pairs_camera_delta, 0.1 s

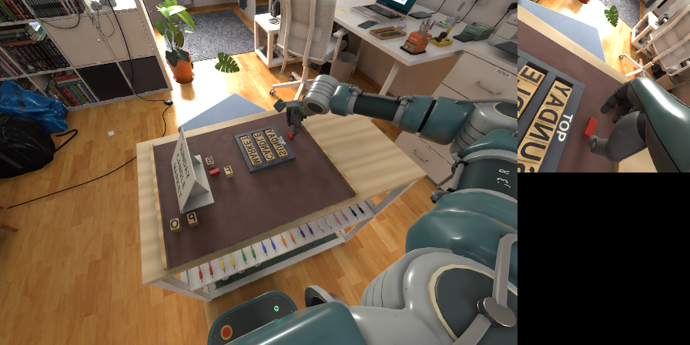R 118 -158 715, 0 58 81, -23 -79 57, 23, tips 15 20 124, 15 73 125, 7 43 74, -10 40 66, -22 39 60. Base. Camera 548, 0 -58 -81

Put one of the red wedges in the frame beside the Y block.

position x=-1 y=+12 z=+16 rotation rx=-0.6 ry=-0.4 rz=+0.2 grip=+1 thumb thumb_x=+0 thumb_y=+0 thumb_z=+0 index index_x=+0 index_y=+0 index_z=+0 middle middle_x=+0 middle_y=+0 middle_z=+0 little little_x=+0 little_y=+0 little_z=+0 | base forward=+0 left=+0 turn_left=+0.0
